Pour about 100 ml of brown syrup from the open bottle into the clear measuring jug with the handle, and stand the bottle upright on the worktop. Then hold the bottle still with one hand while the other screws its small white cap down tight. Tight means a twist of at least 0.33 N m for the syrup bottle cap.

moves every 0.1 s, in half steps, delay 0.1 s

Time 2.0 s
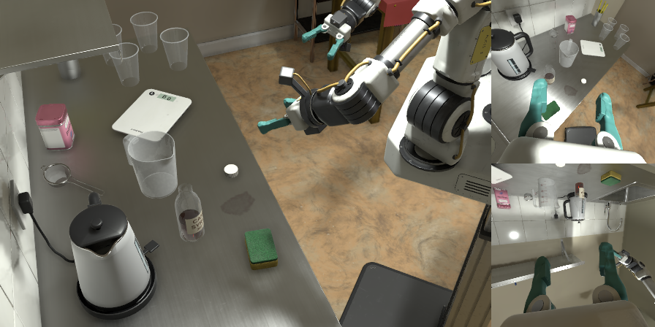C544 R540706575431526433572522434072e611626587 L509677470434556551560499580072e602616486

R502542500e500542500 L502542500e500544500
R502542500e500542502 L502542498e500542500
R502540500e500542500 L502540498e500542500
R502534498e503538494 L502534500e504544503
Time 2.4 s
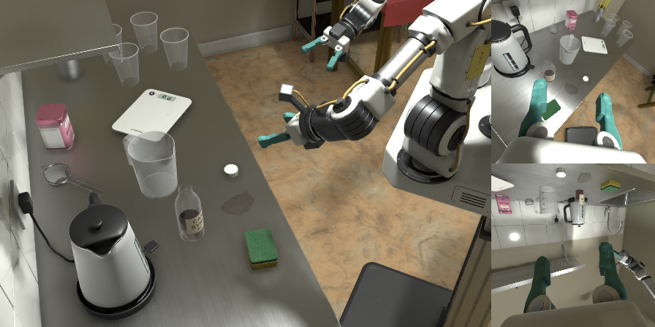C544 R540714575431526433572522434072e611633587 L509685470434556551560499580072e602623486

R502524498e508532491 L502524500e505542505
R502514498e505520495 L504514499e504526503
hold
hold
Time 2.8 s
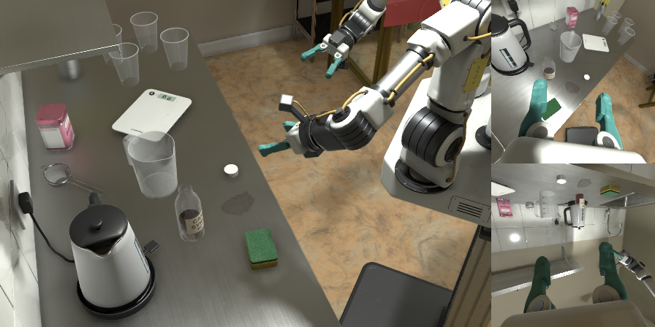C544 R540719575431526433572522434072e612640586 L510690470434556551560499580072e603631487

hold
R502500500
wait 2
L496506497502502502500
L489514496503504505500
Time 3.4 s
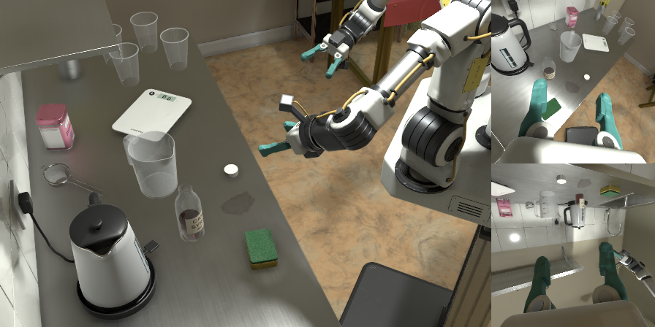C544 R540719575431526433572522434072e612640586 L510690470434556551560499580072e602631486

L477530492505506507500
L466544488506510509500
L454562485512516512500
L442576483513518517500
